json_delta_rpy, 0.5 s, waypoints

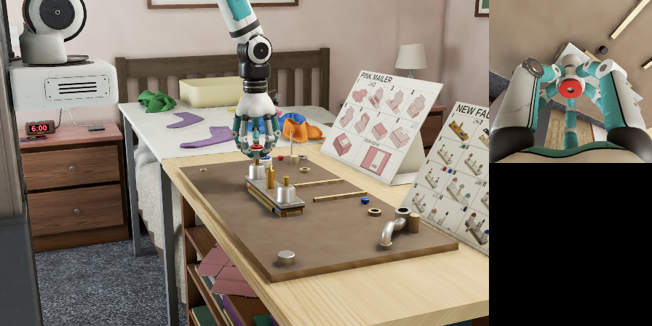R 520 30 118, 0 0 -100, -36 -93 0, 35, tips 0 -26 146, 25 -8 146, 15 21 146, -14 20 146, -24 -8 146. Base. Camera 5 -1262 457, 34 90 -26, 93 -36 -2

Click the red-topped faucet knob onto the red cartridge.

{"arm": {"position": {"x": 0.0, "y": 0.0, "z": -8.0}, "grip": 0.13, "thumb": {"thumb_x": 0.0, "thumb_y": 22.3, "thumb_z": -12.1}, "index": {"index_x": -27.3, "index_y": 11.1, "index_z": -17.2}, "middle": {"middle_x": -15.0, "middle_y": -25.0, "middle_z": -17.0}, "ring": {"ring_x": 18.0, "ring_y": -27.1, "ring_z": -20.1}, "little": {"little_x": 30.1, "little_y": 6.3, "little_z": -18.1}}, "base": {"forward": 0.2, "left": -0.4, "turn_left": 0.0}}
